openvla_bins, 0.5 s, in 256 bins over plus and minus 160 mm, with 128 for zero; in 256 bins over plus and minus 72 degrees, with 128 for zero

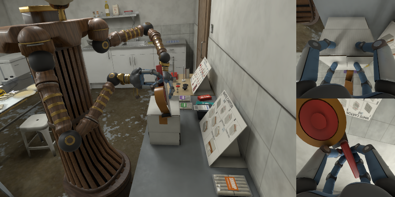R 75 -116 1065, 99 -1 -17, 8 -85 52, 15, tips 0 -16 174, 29 3 178, 23 19 173, -8 1 170. L 111 -11 1315, -2 100 -10, 81 7 58, 91, tips 0 55 179, 55 0 179, 0 -55 179, -56 0 179. Base. Camera 1544, -7 -90 -43

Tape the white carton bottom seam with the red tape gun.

127 132 121 149 128 124 1 128 128 128 128 128 128 128 128 128 128 128 128 128 128 128 128 128 128 113 128 128 129 128 128 128 128 128 128 128 128 128 128 128 128
